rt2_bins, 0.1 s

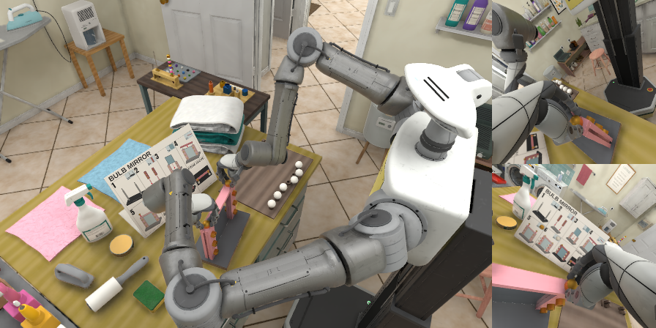R 593 47 233, 1 0 -100, 98 -21 1, 16, tips 16 35 133, 26 67 135, 6 67 134, -11 44 68. L 564 234 232, 1 0 -100, 45 89 0, 16, tips 16 -35 134, 26 -66 135, 6 -67 135, -10 -44 68. Base. Camera 157 669 1120, 35 -60 -72, -87 -50 -1

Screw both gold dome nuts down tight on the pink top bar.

0 128 128 128 128 128 128 252 128 128 128 128 128 128 128 127 129 128 128 127 128 128 128 129 129 92 253 128 128 128 128 129 128 128 128 128 128 128 127 128 128 128
